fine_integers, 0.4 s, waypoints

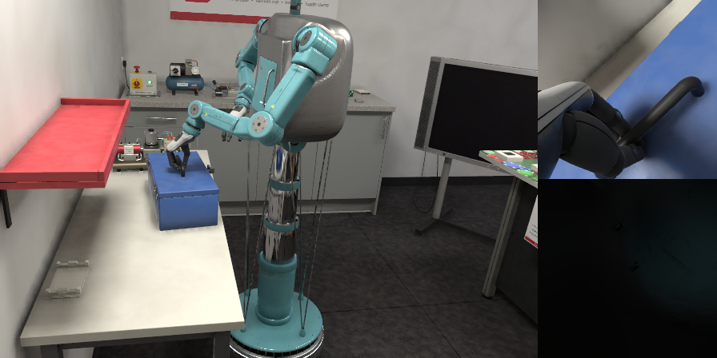R 186 -124 213, 17 18 -97, 65 72 25, 96, tips 15 -12 123, 21 104 125, 4 106 125. L 417 27 158, -19 1 -98, -98 5 19, 0, tips 15 -41 123, 21 -51 125, 5 -46 122. Base. Camera 650 1617 768, -31 -87 -37, -95 31 6
18582,-12434,21289,10886,28280,3538,9600,1525,-1184,12313,2089,10416,12474,378,10612,12515,41680,2681,15836,20720,-21770,-2080,0,1535,-4117,12288,2082,-5064,12503,540,-4596,12247,0,0,0

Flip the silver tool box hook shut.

18925,-14287,21076,11194,28197,3350,9600,1536,-1147,12321,2089,10617,12458,382,10633,12512,42003,2642,16981,20732,-21800,-1902,0,1496,-3764,12252,2157,-5276,12552,546,-4838,12272,-3,-5,1
